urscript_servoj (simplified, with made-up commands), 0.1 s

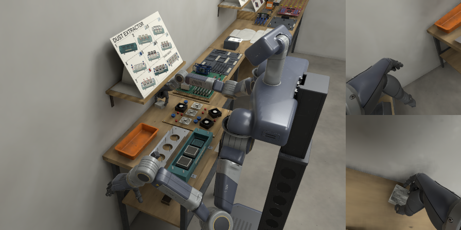R joints 37 58 -54 48 47 -52 17, 697 -319 19, 6 23 -97, 97 -22 0, 38, tips 15 11 124, 15 87 126, 7 43 74, -10 40 66, -22 39 60. L joints 90 54 -54 101 61 -89 -10, 416 467 154, 0 0 -100, -100 0 0, 96, tips 15 12 123, 21 -106 124, 4 -106 125, -13 -107 122, -28 -104 102. Torso joints 551. Base. Camera -69 1030 1064, 36 -72 -59, -90 -45 -1
right: servoj([0.6443, 1.0191, -0.9477, 0.8450, 0.8222, -0.9071, 0.2972])
right: rq_move(153)
right: set_thumb([0.015, 0.011, 0.124])
right: set_index([0.015, 0.087, 0.126])
right: set_middle([0.007, 0.043, 0.074])
right: set_ring([-0.010, 0.040, 0.066])
right: set_little([-0.022, 0.039, 0.060])
left: servoj([1.5631, 0.9410, -0.9387, 1.7687, 1.0632, -1.5594, -0.1742])
left: rq_move(0)
left: set_thumb([0.015, 0.012, 0.123])
left: set_index([0.021, -0.106, 0.124])
left: set_middle([0.004, -0.106, 0.125])
left: set_ring([-0.013, -0.107, 0.122])
left: set_little([-0.028, -0.104, 0.102])
set_torso([0.551])
set_base([0.000, 0.000, 0.0000])

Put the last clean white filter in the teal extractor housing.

right: servoj([0.6408, 1.0124, -0.9472, 0.8370, 0.8196, -0.8954, 0.2936])
right: rq_move(165)
right: set_thumb([0.015, 0.014, 0.124])
right: set_index([0.015, 0.083, 0.126])
right: set_little([-0.021, 0.039, 0.060])
set_base([0.000, 0.000, 0.0001])
